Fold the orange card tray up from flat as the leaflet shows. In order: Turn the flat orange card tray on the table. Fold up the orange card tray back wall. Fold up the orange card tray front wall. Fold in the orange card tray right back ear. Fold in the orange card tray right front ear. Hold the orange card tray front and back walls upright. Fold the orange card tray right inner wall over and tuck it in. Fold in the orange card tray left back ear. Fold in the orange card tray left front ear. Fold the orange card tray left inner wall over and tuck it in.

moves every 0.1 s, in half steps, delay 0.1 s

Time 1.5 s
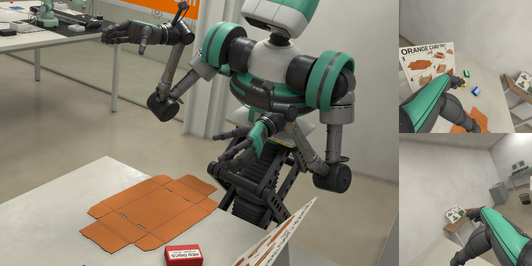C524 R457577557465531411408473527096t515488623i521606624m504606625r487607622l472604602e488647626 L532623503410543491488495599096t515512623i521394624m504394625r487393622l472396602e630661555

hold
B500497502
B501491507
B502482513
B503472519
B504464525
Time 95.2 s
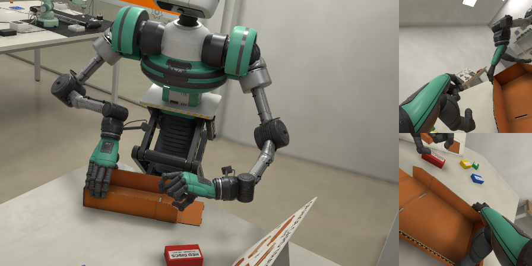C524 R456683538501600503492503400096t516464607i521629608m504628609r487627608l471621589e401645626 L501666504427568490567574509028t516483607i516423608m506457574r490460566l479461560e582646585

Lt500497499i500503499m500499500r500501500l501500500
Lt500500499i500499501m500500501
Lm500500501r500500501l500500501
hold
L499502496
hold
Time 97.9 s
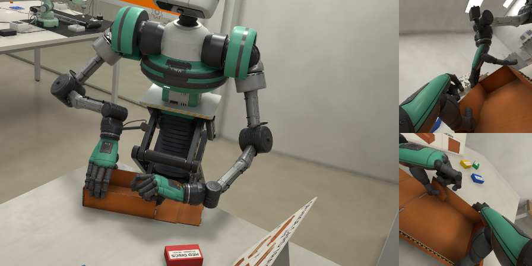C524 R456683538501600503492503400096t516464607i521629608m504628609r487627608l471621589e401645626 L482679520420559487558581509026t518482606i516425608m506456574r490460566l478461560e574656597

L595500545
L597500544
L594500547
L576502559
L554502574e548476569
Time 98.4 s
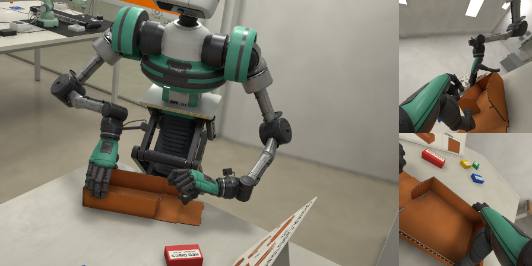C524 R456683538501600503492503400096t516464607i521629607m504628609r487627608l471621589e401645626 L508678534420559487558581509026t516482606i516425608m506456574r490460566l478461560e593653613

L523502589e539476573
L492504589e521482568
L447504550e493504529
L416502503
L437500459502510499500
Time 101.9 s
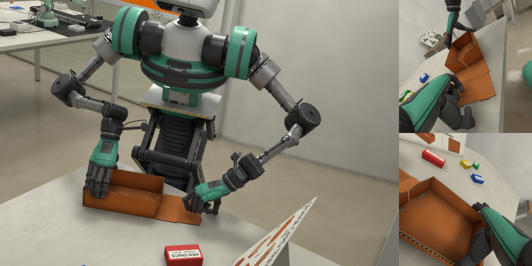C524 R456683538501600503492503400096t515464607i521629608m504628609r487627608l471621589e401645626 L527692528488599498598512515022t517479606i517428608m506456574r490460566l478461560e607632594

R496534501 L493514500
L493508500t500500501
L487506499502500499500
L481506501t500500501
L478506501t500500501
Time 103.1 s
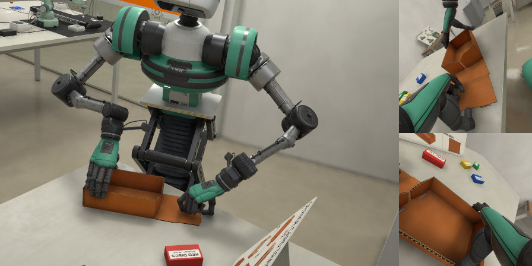C524 R456683538501600503493503400096t514464607i520629607m504628609r487627608l471621589e402645625 L524693528491600498598510516025t516482607i517428608m506456574r490460566l478461560e605633592

L486502500t501494499
L486494500501500504500
L486482500500498507500t502492498
L483472500499498513500
L481468501498500518500t503491497
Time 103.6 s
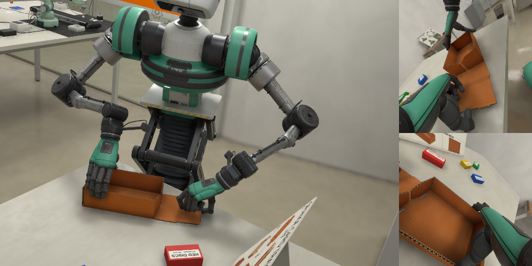C524 R456683538501600503493503400096t513464606i520629607m504628609r487627608l471621589e401645626 L523691528488599498598513516025t515483608i517428608m506456574r490460566l478461560e605633593

L478468503498500521500t503490496
L484472499498498521500t500501500
L482474498498500521500t499504501
R497532502 L482476498496500522500t498507502i499497500
R495530503 L495472496496500522500t499506501
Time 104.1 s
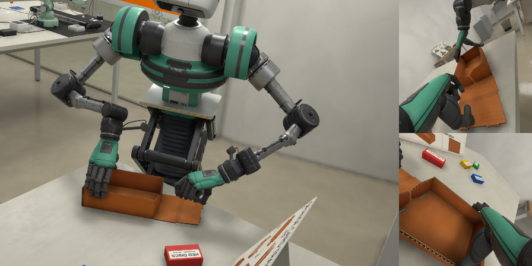C524 R456683538501600503493503400096t514464607i521629607m504628609r487627608l471621589e401645626 L517682529469595495594532515020t517477606i517428608m506456574r490460566l478461560e607633596

R495528503 L513472494498500521500t500503500
R497524502 L528488495499500523500t500505501i500496500
R497522502 L536508499498500526500t500503500i500498500
R497518502 L535520505497500527500t499506505i499494505e498520536
R497516502t501504502 L529528509496500525500t499501500i499498500
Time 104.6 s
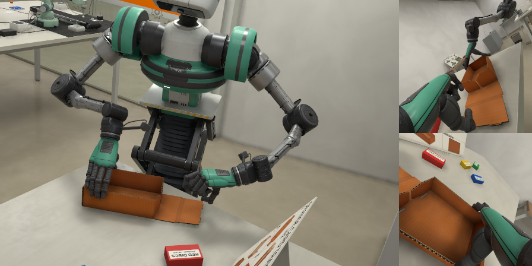C524 R456683538501600502493502400096t514464607i521629607m504628609r487627608l471621589e401645626 L522678529448585492584552514029t516484607i516423608m506456574r490460566l478461560e608636603

R496514501t500501501i500499501 L515536514496500522500t499506507i499494507
R496512501t500499500i499500500r500501500 L501538516498500518500t499505507i499495507
Ri499500500r500501499l500501499 L497526510500500510500i500496507
R498512501i500499500 L497510502
Rt498500500i500499500 L497502500500500500500
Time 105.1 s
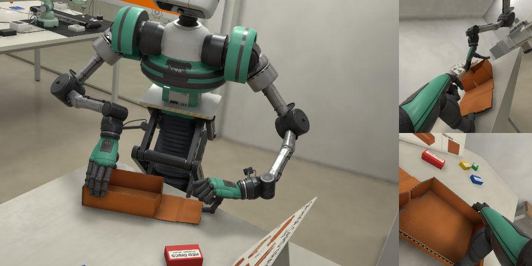C524 R456682538501600501493501400096t514463606i520629607m504628609r487628607l471621588e401645626 L524685532435575489574566512040t515491616i515415617m506456574r490460566l478461560e604643611

Rt498501500 Lt499501500
Lt500501500
R497518500 L494502499
R496520501t500501500i501500501 L490500497t501502500
R496522501t501500500 L489500498
R496526501 L487500499
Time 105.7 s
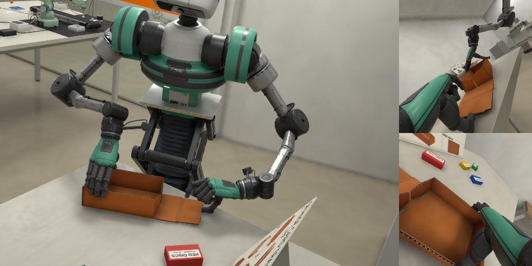C524 R456682538501600501493501400096t513463606i520629607m504628609r487628607l470621588e401645626 L523685532435576489575566512040t515491616i515415618m506456574r490460566l478461560e604643610

L488496501
Rt501501501 L490488500
L489480498t501498500
Rt502501501 L486474500t502497500
L481472501t502496500
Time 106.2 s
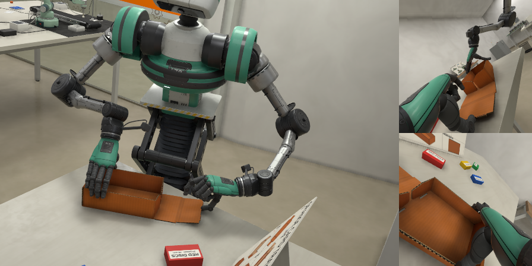C524 R456683538500600502493502400096t513463605i521630607m504628609r487628607l470621588e401645626 L522683532436576489575565512043t514494617i515415618m506456574r490460566l478461560e605642610

L475472503
Ri500498501 L470474502t502495499
Rt502501501 L467478501
L474490501
Rt503501501 L484500501
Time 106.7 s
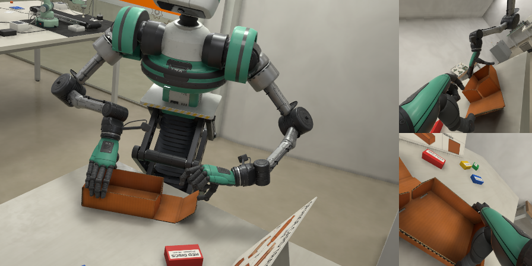C524 R456683538500600502493502400096t513463606i520629607m504628609r487628607l470621588e401645626 L518674532436576489575565512040t515491616i515415618m506456574r490460566l478461560e606640609

hold
hold
L499508498t502502502e499500498
R497522502 L527512496
R497520502 L550520494t502502502
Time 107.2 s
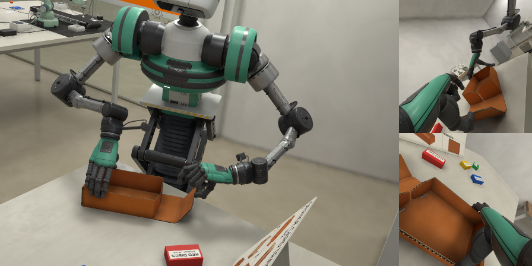C524 R456683538501600502493502400096t514463605i521629607m504628609r487628607l470621588e401645626 L517674532436576489575565512038t515489615i515415618m506456574r490460566l478461560e606640608

R497516502t502501502i500498501 L539546497
L510566500t500502501i500499501
R498516501 L473546507501502502500t499501501
L446512511i500499501e485514496
Rt501500500 L442492511500500497500t499500500e495502493
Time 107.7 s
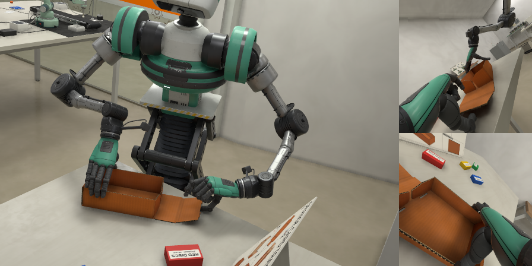C524 R456683538501600501493501400096t515464607i521629607m504628609r487628607l470621588e401645626 L523684532435575490574566512041t517492618i515415618m506456574r490460566l478461560e603644611

L449486511500500493500e502494489
R497516500 L461476508501500484500e517478479
Rt501500500 L473466504503500480500e525464470
L481454501502498486500
Rt501500500 L483444500500498497500
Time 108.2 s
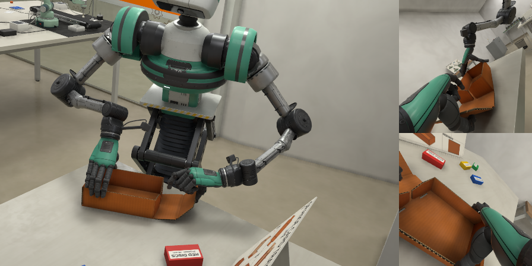C524 R456682538501600501493501400096t514464607i521629607m504628609r487628607l470621588e401645626 L510680535443581491580558512042t514493618i515414619m506456574r490460566l478461560e605640606

R498520501 L479440498499500513500t500499500
R498526501i500498502 L473442492497500527500
R498530501 L468454489495500535500
R497532500 L465468485494500536500t500498500i500501500
Rt501500500 L460482482495500535500t500494500i500505500m500500499r500500499l501500499
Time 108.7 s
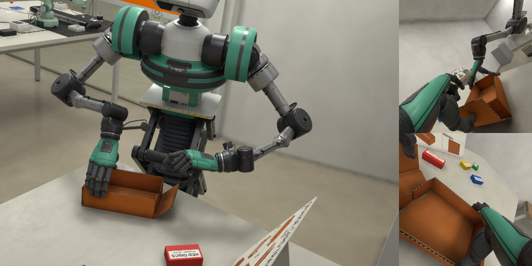C524 R456683538501600501493502400096t514463606i521630607m504628609r487628607l470621588e401645626 L503664534431572489571569511043t515493618i515414619m506456574r490460566l478461560e603642606

R497532502 L457492481496500532500t500493500i500507500m500500497r500500497l501500498
L462502480497500527500e444538500
Rt501500500 L471510483497500520500t500495500i500504500m500500497r500500497l500500498
L481514487498500511500t500496499i501503499m500500498r500499498l500499498
Ri500497502 L488514489499500506500t500496499i501503499m500500498r500499498
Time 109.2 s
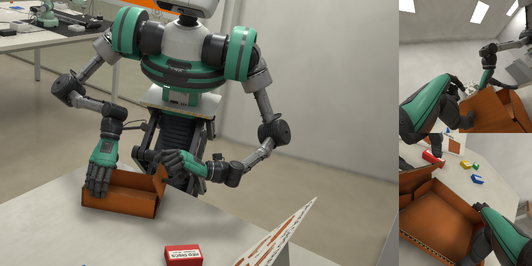C524 R456683538501600502493502400096t514463605i521630607m504628609r487628607l470621588e401645626 L493661530415550487550586508032t515486618i515421619m506456571r490460564l479461558e588654607

L494514492500500503500t500497499i501503499m500500498
Rt501501501 L498514494500498503500t500497499i500503499l500500499
Lt500498500i500503499r500500499
Lt500498500i500503499
Ri501497503 Lt500506495i500499491m500500505r500501505l500501504
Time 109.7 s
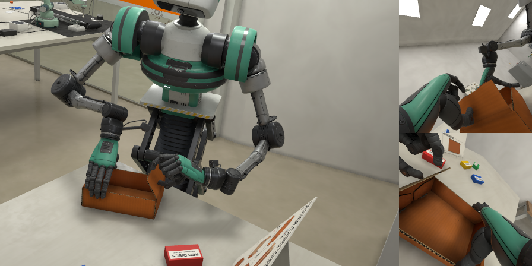C524 R456683538501600502493502400096t513463605i520629607m504628609r487628607l470621588e401645626 L492664529413547486546588507023t516479616i516426617m506456569r490459562l479460556e584656607

Lt501506487i500496491
L498502497t502507488i500496492
Ri501496503 Lt500504492m500500502
Rt502500501i501496502 Lt497505497i500500499
L498506497t498500499i500501500
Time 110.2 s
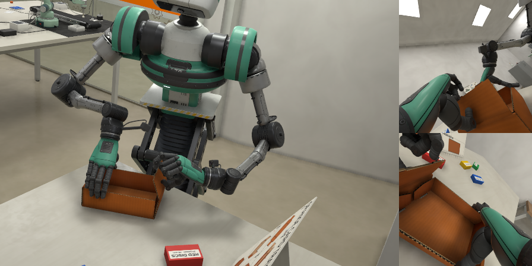C524 R456683538501600502493502400096t513463605i521630607m504628609r487628607l470621588e401645626 L492664529413547486547588507027t518483606i516424607m506456574r490460566l478461559e584656607

Ri501496502 L502516499502500499500t500494499i501505499m500500499r500500498l501500499
L503524500t501489498i501510497m500500497r500500497l501500497
L503524500500500497500t502482496i503517494
Rt501500500i500497502 L501526502t502483495i503517493m500500497r500500497l501500497
L500534503t502491498i502514495m500500497r500500497l501500497
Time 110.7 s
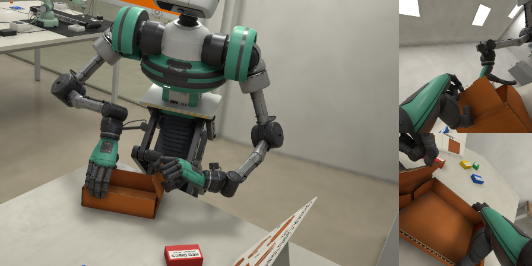C524 R456683538501600502493502400096t514463606i521628608m504628609r487628607l470621588e401645626 L493667529413548486547588507017t516474604i517426607m506456572r490460564l479461557e584656607

L497534502t502500501i502512495m500500497
Rt501501500 Lt501507503i501510496m500500497r500500497l500500498
L494528502t501510504i501509497m500500497r500500497l500500498
Rt502501500 Lt501512505i501507498m500500497
L493526500t502513505i501505498m500500497r499499498l500499498
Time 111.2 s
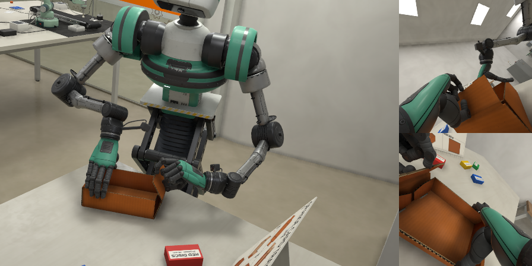C524 R456683538501600502493502400096t513463605i520629607m504628609r487628607l470621588e401645626 L494669530414549485548587507009t515464601i516424608m506456568r491460560l479461554e584656608

Ri501498501 Lt502514505m500499498l500499499
L492512499i501504499m500499500r499498500l500498500
L490494500t501515505i500503499m500500502r500499501l500499502
Ri501498502 L486486500m500501503r500499503l500500503e502498499
L482486498t501505502i500503500m500501504r500500503l500501503
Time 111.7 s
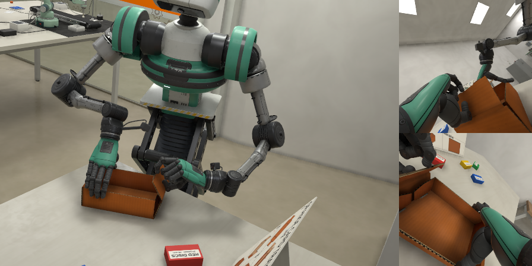C524 R456683539501600503493503400096t513463604i520629607m504628609r487628607l470621588e401645626 L493668530415550486549587507016t516472604i517426607m506456566r490459558l479459553e585656608

L484498499
Rt503500500 L490512500t501501500i500500501m500500506r500502504l501502503
L494516499i500499500m500500505l501502503
Lr500501503
Lt500503502r500500502l500500502
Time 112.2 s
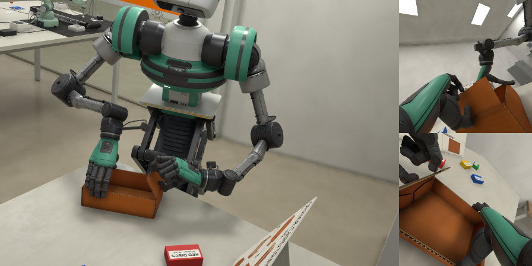C524 R456683538501600502493502400096t513463604i521629608m504628609r487628607l470621588e401645626 L490667530414548486548588507020t516477605i517427608m506457573r490461564l479461557e583656608

hold
R498502497500500500500i501499501 L498502497r500499501
hold
Lt501503502
Rt500500501
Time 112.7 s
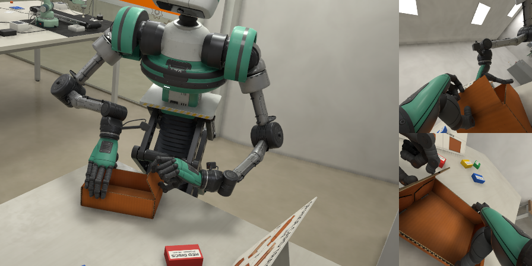C524 R456683538501600505493505400096t515463605i521628608m504628609r487628607l470621588e402645625 L490668530414549486548587508022t516479606i517428607m506457574r490460566l479461559e584656608

Ri499500500 Lt500501501
R500512500496500501500t499501501
R500526503491502501500t499501501 L498502501
R498532504488502504500t498501501 L498502504t501500500
R498534504t499501501i500501500
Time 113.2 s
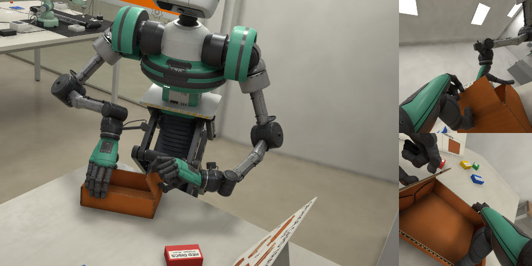C524 R456683538501600501493501400096t514463605i521628608m504628609r487628607l470621588e402645626 L491667530414548486548587507023t516480607i517428607m506457574r490460566l479461559e584656608

L498504497
Ri501500500 Lt501500500
hold
Rt501500501 L496504498
R494532502i500499500 L492512499500500497500
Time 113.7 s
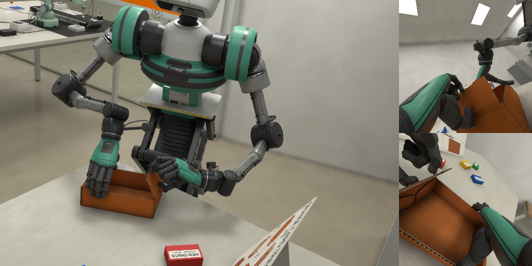C524 R456683538500600502493502400096t513463605i521630607m504628609r487628607l470621588e402645626 L491668531414548486548588507022t517479607i517428607m506457574r490460566l479461559e584656608

Rt502500500 L487520499503502493500
Ri500499500 L482524498504500485500
L477526499504500478500
L477528499505500469500t500506503
L476530497506500464500
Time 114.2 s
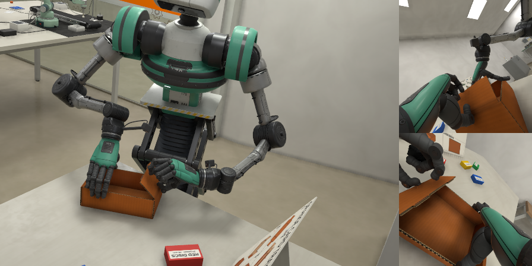C524 R456683538500600502493502400096t513463605i521629607m504628609r487628607l470621588e402645626 L489670531418555487555583508017t517475604i517428607m506457574r490460566l479461559e586654605

Rt503500500 L476530497506500464500t500510504
Ri501498501 L480532497506498464500t500511504
L483532497508498463500t500513505
Rt503500501i501498502 L486536498508496463500t499514504
Rt503500501 L492538499507494465500t499514504
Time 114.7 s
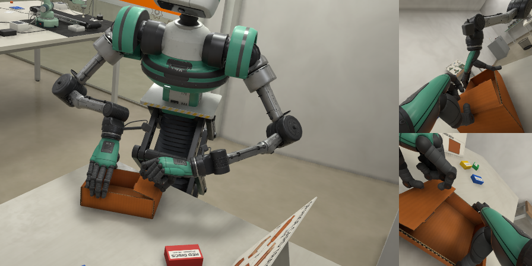C524 R456683539500600502493502400096t513463604i521629607m504628609r487628607l470621588e402645626 L487673531441580490579560513016t517473604i517428607m506457574r490460566l479461559e594643592

Ri500498502 L497540500509492467500t499515504
Ri499498502 L500540497510490466500
L502540496508490470500t500516503
Rt501500500i498497502 L502536499506492484500e494498492
Lt501513501
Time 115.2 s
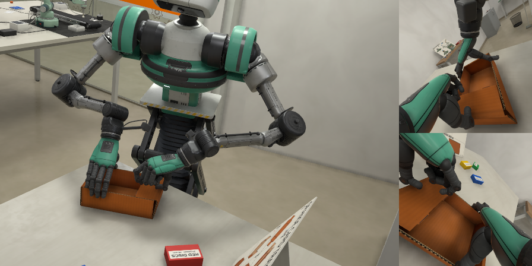C524 R456683539500600502493502400096t515462605i522630607m504628609r487628607l470621588e402645626 L487675530475597492594526523022t515479608i517428607m506457574r490460566l479461559e592636582

hold
Rt500501500 Lt503512500
Ri498497502 Lt504512500
L506532501502500503500t504511499
L506528501501504512500t505509499
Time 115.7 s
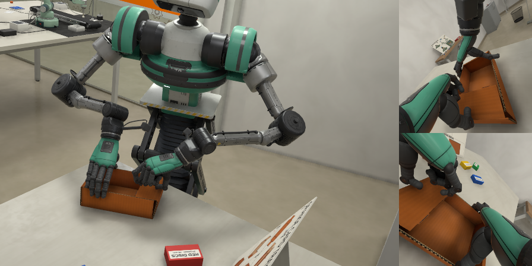C524 R456683539500600502493502400096t514462604i521630607m504628609r487628607l470621588e402645626 L487676530477597492594524525022t515479607i517428607m506457574r490460566l479461559e592636581

Rt501500500 L504524502499506523500
Ri499496502 L503522500496508529500t505509499
L501520502496508532500t505508500
L498520501496506532500
Ri500497502 L497520502497506534500
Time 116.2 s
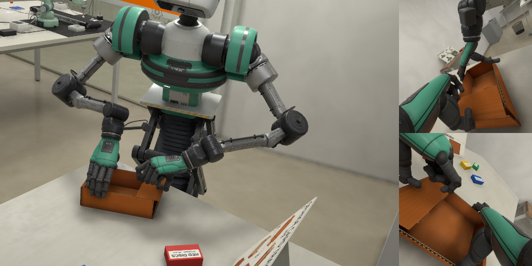C524 R456683539500600502493502400096t513463604i520629607m504628609r487628607l470621588e402645626 L487674530460591491589541518026t517483607i517428607m506457574r490460566l479461559e596636585

L492520503497508534500t503505500
L491520501497506534500
L493524500498504526500
Rt502500500
Ri501497503
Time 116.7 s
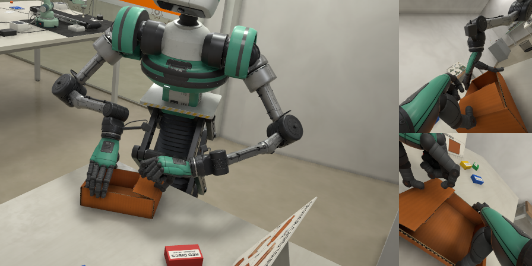C524 R456683539500600502493502400096t513463604i520629607m504628609r487628607l470621588e402645626 L486671530438578490577563511022t520480607i517428607m506457574r490460566l479461559e594644593

L494526499
hold
R496526501483502500500i501497502 L494524499
R496518501474502501500
R496508501475500503500t503500500 L494522499
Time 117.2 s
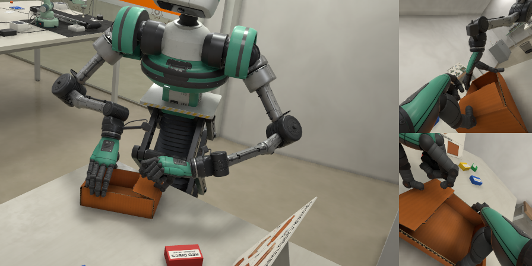C524 R456682539500600498492498400096t513463604i521628608m504628609r487628607l470621588e401645627 L486671530438577490577563511022t520479607i517428607m506457574r490460566l479461559e594644593

R497496502480500502500 L494520499
R499484506490498500500i500499500
R500470510500494497500t502499499i499501499
R508464521509486496500t500499500i500502499m500501500r500502498l499501498
R519472533515478494500t499500500i500503498m500501499r500503498l499504495
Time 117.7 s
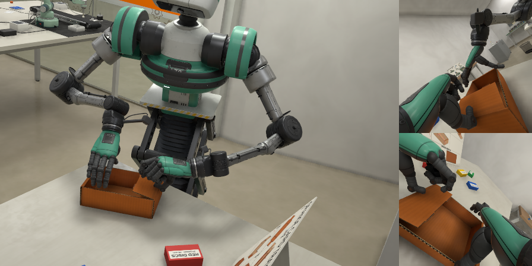C524 R456676541501600492496492400096t516463605i521627609m504628609r487628607l470621588e399644631 L486671530437577490577563512023t520480607i517428607m506457574r490460566l479461559e594644593

R526482540514472492500t499501501m500502499
R532488546510466493500
R543494543507464495500
R551502535504464495500
R551516518502466496500e503500490 L496522501
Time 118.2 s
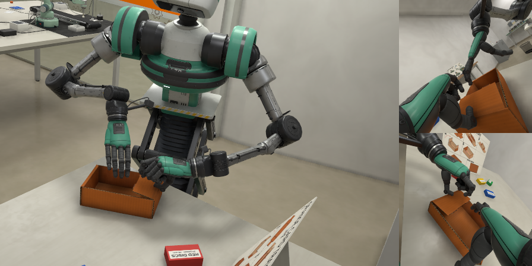C524 R466672553506600503525501403096t515464606i521630607m504630608r487631605l469625584e395641632 L486671530437577490577563511023t520480607i517428607m506457574r490460566l479461559e594644593

R546530499499472498500
R529544492499482498500
R510556493499490498500
R504558495
R508550494
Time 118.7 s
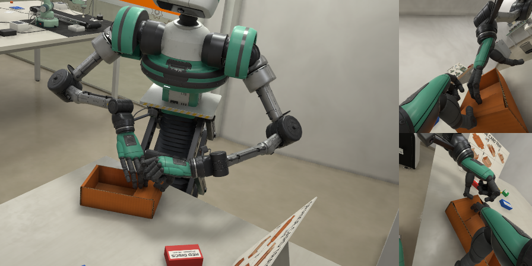C524 R474683554507600503543500410096t515464606i521630607m504631608r487631605l469625584e397642630 L486671530437577490577563512023t520480607i517428607m506457574r490460566l479461559e594644593

R512544496
R512538496i500499501
R509524496
Ri502498502
R502504499
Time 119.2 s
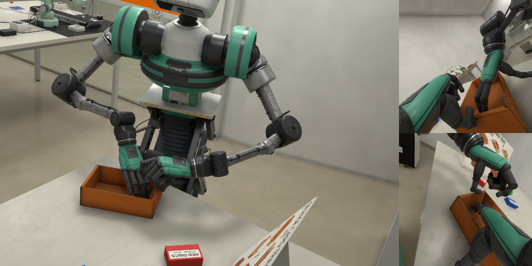C524 R477691553507600503543500410096t515464606i520630606m504630608r487631605l469625584e400646632 L486671530437577490577563511023t520480607i517428607m506457574r490460566l479461559e594644593

hold
Ri503499501
R507502495 L503516500499500516500
R515502490 L510510503496500529500
R518496487 L514508502495500538500
R520490486i505502499 L513510501496500539500
